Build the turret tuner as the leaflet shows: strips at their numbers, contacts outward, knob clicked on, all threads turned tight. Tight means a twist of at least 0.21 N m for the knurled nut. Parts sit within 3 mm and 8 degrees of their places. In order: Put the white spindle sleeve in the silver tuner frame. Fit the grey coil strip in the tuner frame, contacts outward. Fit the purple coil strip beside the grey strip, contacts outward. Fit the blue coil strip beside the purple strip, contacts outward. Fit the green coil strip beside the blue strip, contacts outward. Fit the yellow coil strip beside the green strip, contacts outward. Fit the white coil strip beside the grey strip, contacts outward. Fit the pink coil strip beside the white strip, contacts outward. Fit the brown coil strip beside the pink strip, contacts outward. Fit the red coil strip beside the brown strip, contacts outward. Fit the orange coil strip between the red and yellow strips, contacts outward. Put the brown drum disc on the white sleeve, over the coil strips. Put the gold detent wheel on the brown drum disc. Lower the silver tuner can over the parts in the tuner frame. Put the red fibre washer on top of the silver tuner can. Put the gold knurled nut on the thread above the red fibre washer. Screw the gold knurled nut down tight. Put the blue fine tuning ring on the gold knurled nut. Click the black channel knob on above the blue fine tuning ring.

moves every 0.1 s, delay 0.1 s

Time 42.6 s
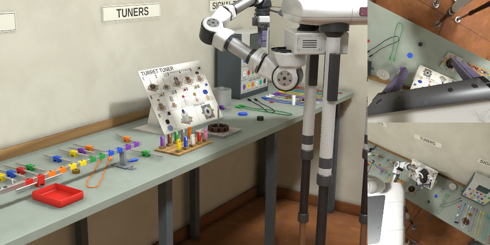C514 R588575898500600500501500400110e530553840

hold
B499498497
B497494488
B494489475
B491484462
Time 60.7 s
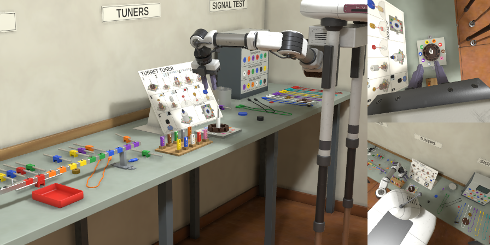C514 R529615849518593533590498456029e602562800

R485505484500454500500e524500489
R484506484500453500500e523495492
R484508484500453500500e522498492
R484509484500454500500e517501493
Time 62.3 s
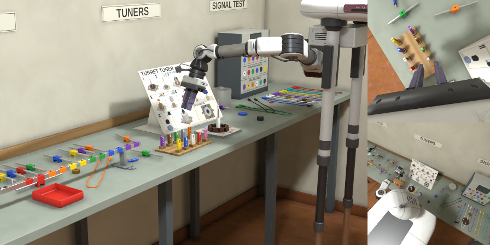C514 R503632822471593477437500578026e603564799

R494533494500480500500
R498525497500492500500
R500513499
R500505500
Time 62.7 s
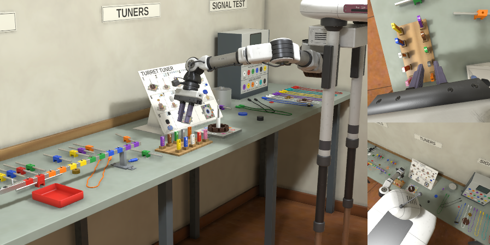C514 R500644820478593470420500560026e594569802

hold
hold
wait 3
R500508498500500500494
R499516497
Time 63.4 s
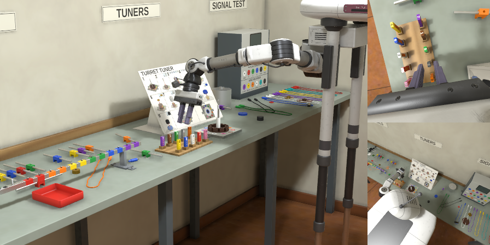C514 R500645820477593470420500560026e594570802

R499519497
R500515499
R500509500
hold
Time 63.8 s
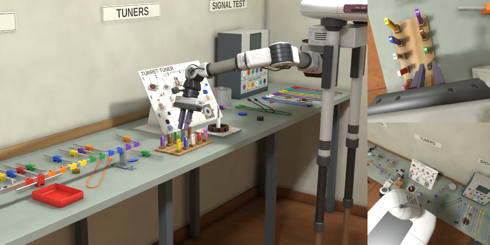C514 R500651819478593470420500560020e593573802

hold
R500500500500500500487
hold
R500499500
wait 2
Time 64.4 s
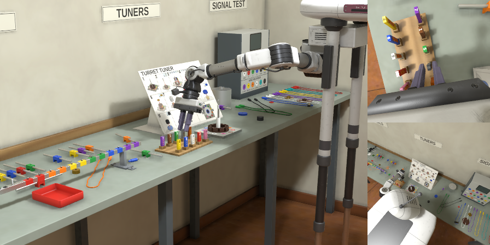C514 R500652819477593470420500560020e593574802

hold
hold
hold
R501484501500500500497
R503467503500504500500
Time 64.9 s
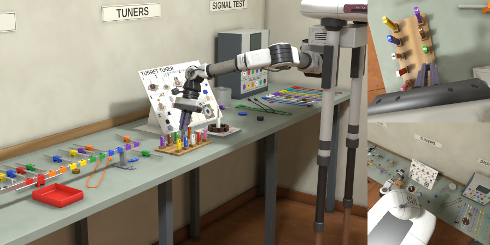C514 R500652819477593470420500560008e593573802

R510455510500517500500
R517456519500530500500
R522467526500541500500
R525482529500546500500
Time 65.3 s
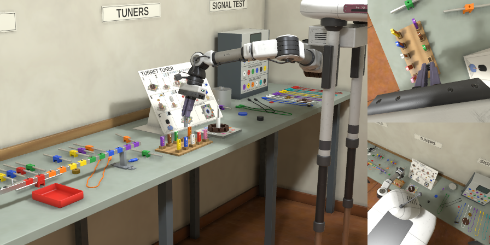C514 R504636823471593476436500577008e601565800

R527493530500548500500
R527497531500549500500
R527498531500549500500
R526500531501549500500
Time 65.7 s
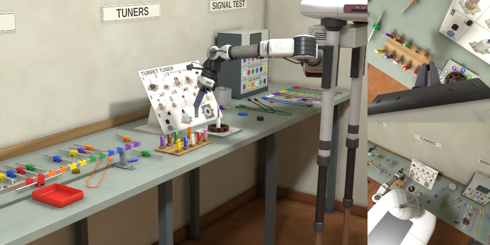C514 R515631835463593499499501600008e615566792

R526503531501549500500
R526508530500547500500
R521520525500539500500
R515533517500529499500
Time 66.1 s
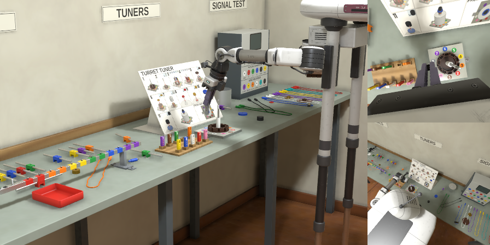C514 R526632848471593524564501577008e621576788

R508534509500516499500
R503527503
R500515501
hold
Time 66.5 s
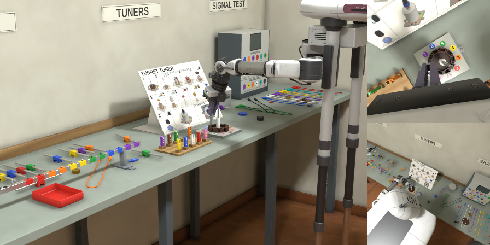C514 R531644853479593530582500557008e619585787

hold
hold
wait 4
R500501500
R500503500
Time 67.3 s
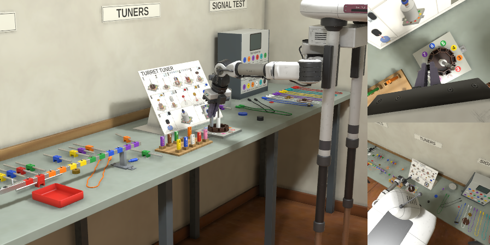C514 R530646853479593530582500557008e619586787

R500505500
R500505500
R500505500
R500506500
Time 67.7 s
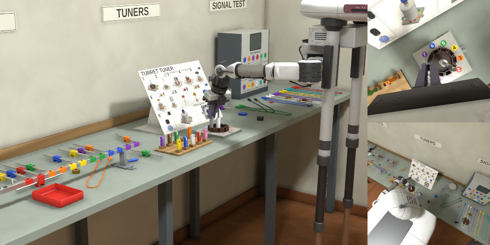C514 R530647853478593531582500557008e619587787

R500506500500500500500
R500505500
R500505499
R500504500
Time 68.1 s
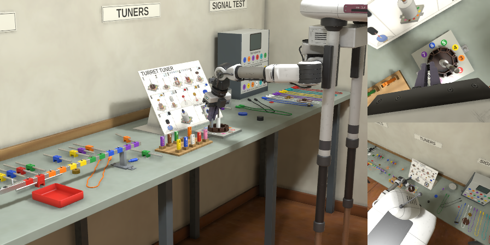C514 R530649853478593531582500557008e619588787

hold
hold
R500501500500500500509
hold
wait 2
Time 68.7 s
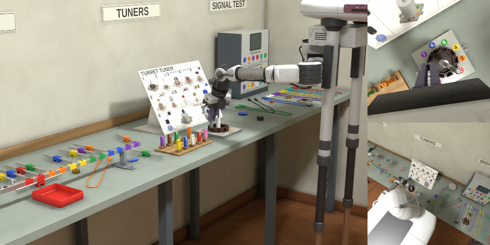C514 R530650853478593531582500557008e619588787

hold
R500500500
hold
hold
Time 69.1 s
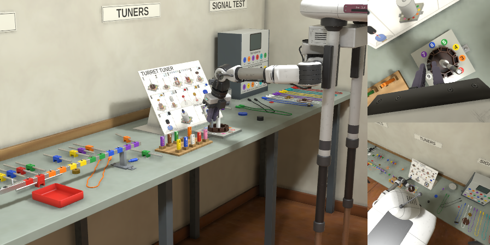C514 R530650853478593531582500557017e619589787

hold
hold
R499486499500499500500
R497472496500497500500
R489466486500488500500
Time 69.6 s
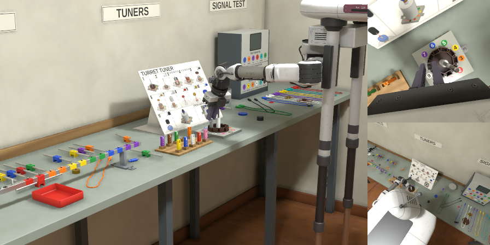C514 R530646853478593530581500558017e619588787

R480469476500478500503
R471479464500468500500
R465489457500462500500
R462495453500459500500e486487507
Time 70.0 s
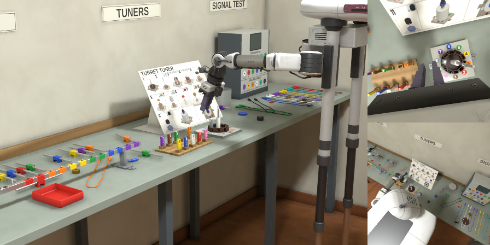C514 R521636841469593521555500583020e619579788

R461496452500457500500
R461496452500457500500
R461496451500457500503
R461496451499457500500
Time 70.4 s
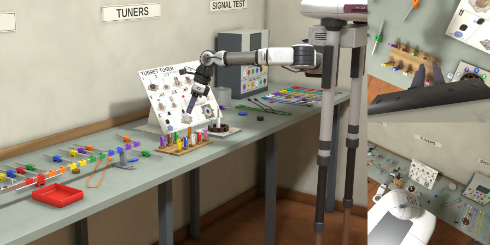C514 R504634821463593500497499600023e612573791

R460496452499457500500
R461498453499458500500
R463503454499460500500
R471517464499468501500
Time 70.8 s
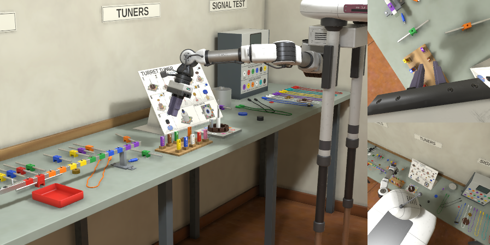C514 R487632801471593478440500580023e596571801

R480530476499478501503
R490533487499488500500
R497526495
R500515499
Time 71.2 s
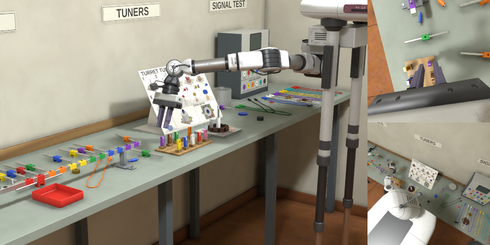C514 R480643792478593470420500560023e583578809

hold
hold
hold
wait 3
R499507500500500500494
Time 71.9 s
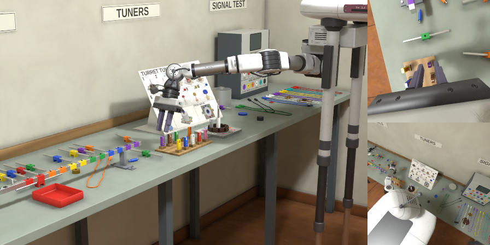C514 R480646792478593470420500560026e583580809

R499515499
R499518499
R500514499
R501508500
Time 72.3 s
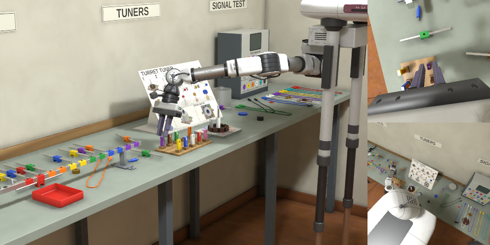C514 R480651792478593470420500560020e582583809

hold
R500500500
R500500500500500500487
hold
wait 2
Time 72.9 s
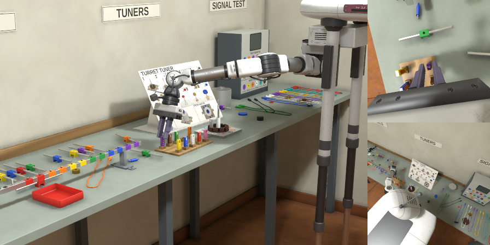C514 R480652792478593470420500560020e582584809

hold
hold
R499499500500500500497
hold
R500500500
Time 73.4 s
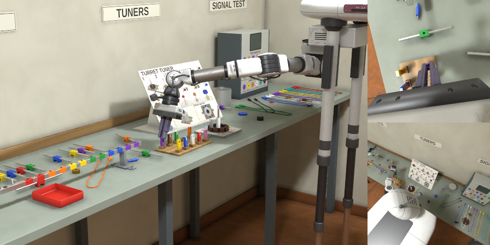C514 R480652792478593470420500560008e582584809

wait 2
R500484501500501500500
R502467503500504500500
R510453513500514500500
R518453524500526500500
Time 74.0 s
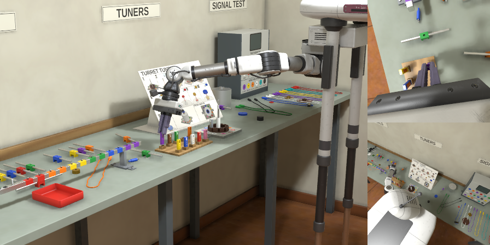C514 R480646792477593470421500562008e583580809

R525466535500538500500
R530483542500545500500
R532495545501548500500
R533498546501549500500
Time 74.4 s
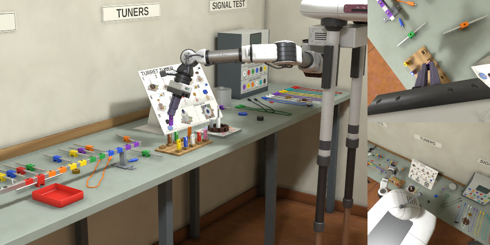C514 R490632806465593484460501592008e599571799

R533499546500549500500
R532500546500549500500
R532500546501549499500
R533500546501550499500
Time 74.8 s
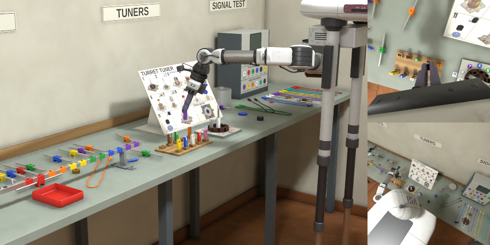C514 R504631824464593510529501596008e611575791

R532499546501550500500
R532500546501549500500
R532502546500549499500
R531507544500547499500
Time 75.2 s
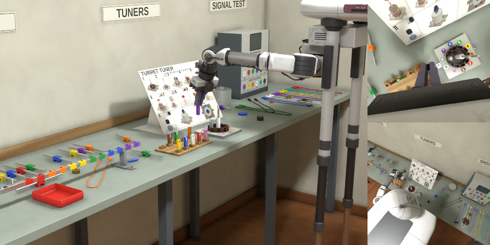C514 R518630843479593531584501554008e613582790

R525521535501538500500
R517534523501525500500
R508535512500513499500
R502527504
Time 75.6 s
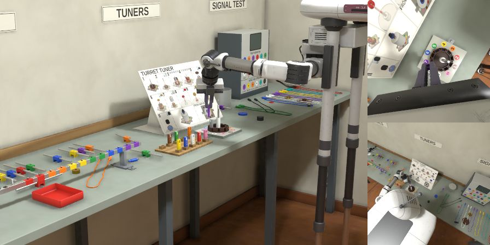C514 R528638858499593538600501502008e607590791

R500515500
hold
R500500500
hold
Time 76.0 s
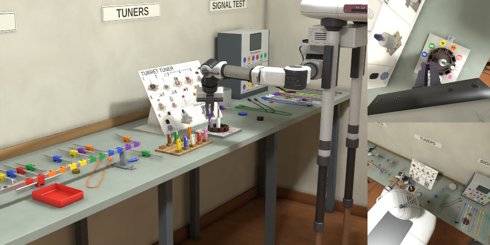C514 R529646859501593537600500498008e606594792

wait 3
R500501500
R500502501
R500503501
R499504500
R500505500
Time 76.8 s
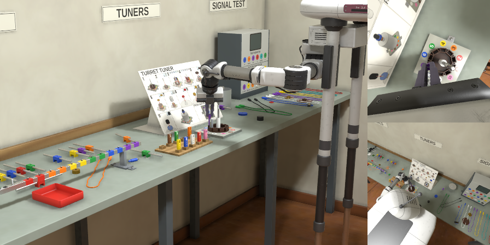C514 R529646859501593537600500498008e606594792

R500506500
R500505500
R500505500
R500505500
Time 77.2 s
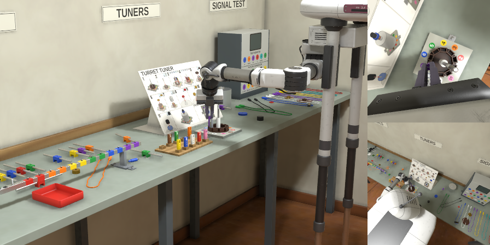C514 R529648859501593537600500498008e606595792

R500505500
R500504500
hold
hold
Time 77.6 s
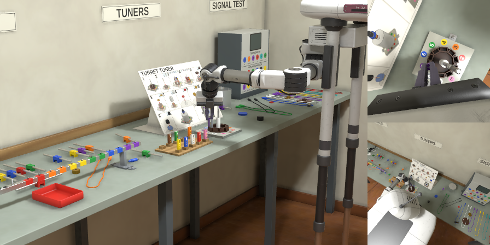C514 R529650859501593537600500498008e606596792

R500500500500500500509
hold
hold
hold
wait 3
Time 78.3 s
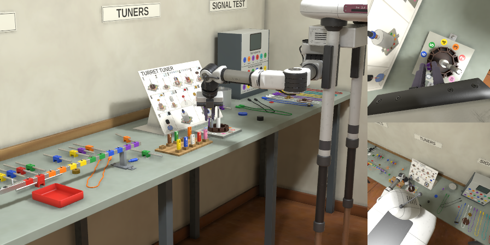C514 R529650859501593537600500498017e606596792

hold
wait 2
R499486499500499500500
R498471495500495500500
R495465483500483500500
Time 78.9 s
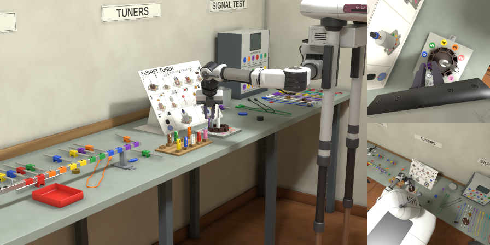C514 R529647859500593537600500499017e606595792

R490469471500470500503
R486480462500461500500
R484490458500456500500
R484496456500454500500
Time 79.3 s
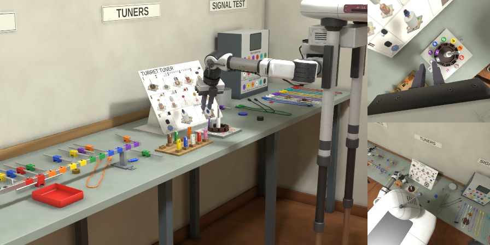C514 R524636846484593534590500544020e614587789

R484497455500454500500e519485496
R485497456500454500500e514485498
R484497456500454500500
R484497456500454500500
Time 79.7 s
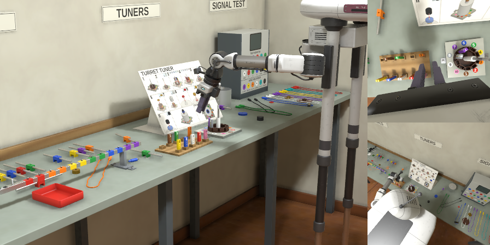C514 R517634827467593516543500590020e621580787

R484497456500454500503
R484497456499453500500
R484497456499453500505
R484498456500454500500
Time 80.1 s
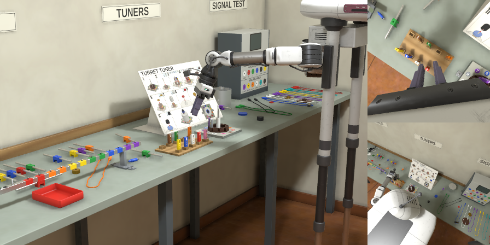C514 R510633809464593492477500597025e619572789

R484502457500455500500
R487516464500462500500
R490529473499471500500
R495532485499483500500
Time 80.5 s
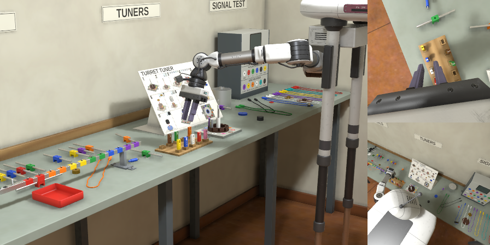C514 R504637792475593473427500568025e608569794

R498526495
R500514500
R500505501
hold
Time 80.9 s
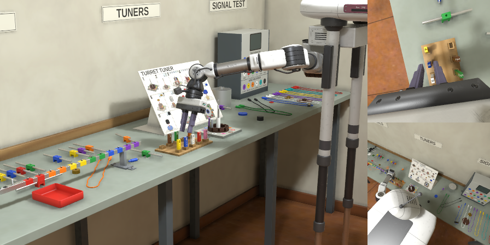C514 R503646789478593470420500560025e604574795

R500500500
hold
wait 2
R500507499500499500495
R500514498
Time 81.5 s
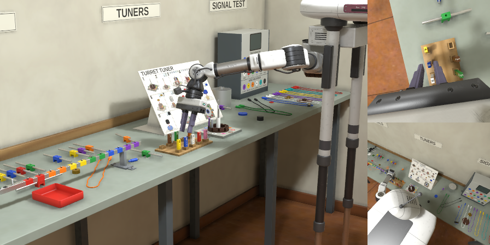C514 R503646789478593470420500560025e604574795

R499517499
R500514499
R500508500
R500503500
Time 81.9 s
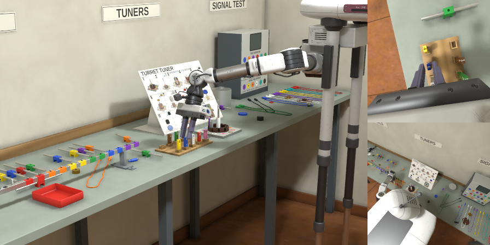C514 R503652789478593470420501560020e603577795

hold
R500500500500500500487
hold
hold
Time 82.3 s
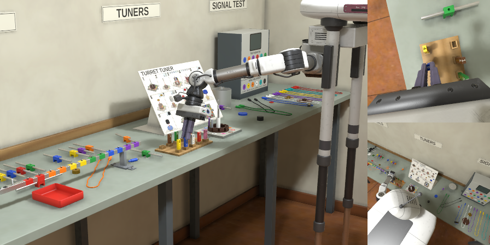C514 R503653789478593470420500560008e603578795

hold
R500499500500500500497
hold
R500500500
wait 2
R500484500
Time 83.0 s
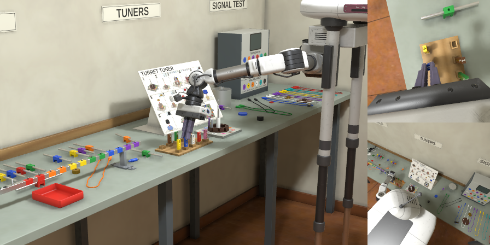C514 R503652789478593470420500560008e603578795

R501468503500503500500
R505455513500515500500
R509454524500529500500
R512465532500539500500
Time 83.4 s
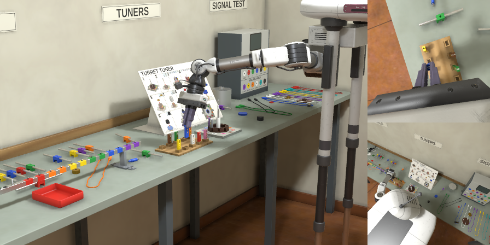C514 R504639793474593473429500571008e606572795

R514480537501545500500e530503488
R514491539501547500500
R514496540500548500500
R514497541500548500500
